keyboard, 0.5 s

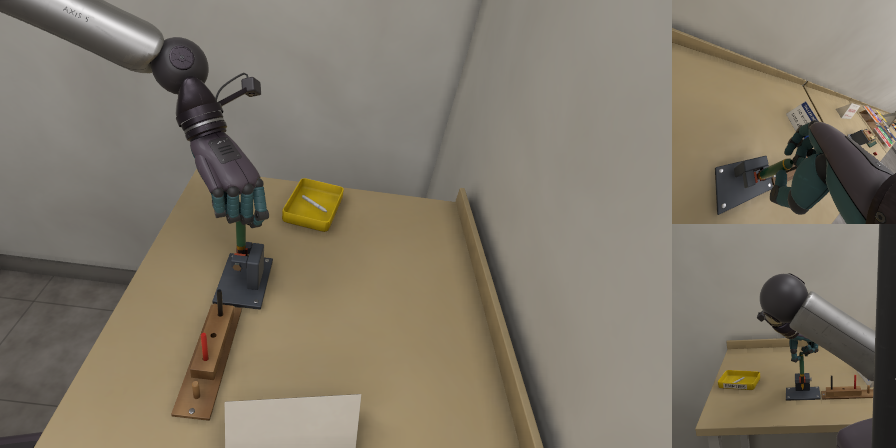R -95 444 563, 3 100 -4, 70 -5 -71, 13, tips 17 27 106, 17 67 108, 6 43 76, -10 41 66, -22 40 58. Camera 582, 7 61 79, 99 -12 0

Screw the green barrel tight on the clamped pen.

> d2 f1 w1 q41 x1 middle 0 0 -1 ring 0 -1 0 little 1 -1 1
